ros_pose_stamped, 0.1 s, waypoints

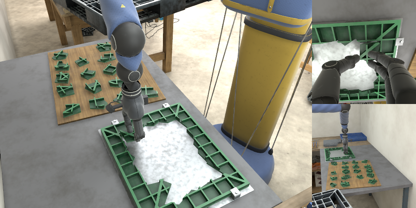R 783 -71 57, -3 0 -100, -46 -89 2, 21, tips 0 -23 176, 15 20 177, -15 22 178. Base. Camera 1216 430 754, -55 -52 -65, -68 73 0
pose: {position: {x: 0.7828, y: -0.0715, z: 0.0565}, orientation: {x: 0.972, y: -0.235, z: -0.012, w: 0.005}}
gripper: {position: 0.0208}
thumb: {thumb_x: 0.0000, thumb_y: -0.0228, thumb_z: 0.1765}
index: {index_x: 0.0152, index_y: 0.0195, index_z: 0.1774}
middle: {middle_x: -0.0152, middle_y: 0.0215, middle_z: 0.1779}
base: {forward: 0.0000, left: 0.0000, turn_left: 0.000}

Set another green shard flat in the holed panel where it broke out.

pose: {position: {x: 0.7827, y: -0.0706, z: 0.0456}, orientation: {x: 0.972, y: -0.235, z: -0.012, w: 0.005}}
gripper: {position: 0.0062}
thumb: {thumb_x: 0.0000, thumb_y: -0.0135, thumb_z: 0.1734}
index: {index_x: 0.0152, index_y: 0.0148, index_z: 0.1759}
middle: {middle_x: -0.0152, middle_y: 0.0131, middle_z: 0.1754}
base: {forward: -0.0003, left: 0.0007, turn_left: 0.000}
